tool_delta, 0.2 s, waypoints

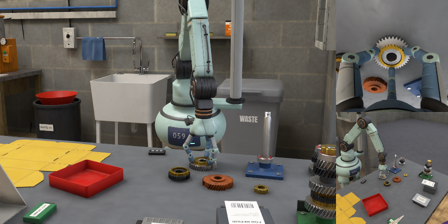R 121 454 1287, 0 100 0, 99 0 10, 61, tips 0 -41 147, 34 19 146, -32 18 146. Base. Camera 487, 0 22 98, 100 1 0

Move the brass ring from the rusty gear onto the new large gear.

R500500501500500500508t500496499i503501500m497502500 B500500500
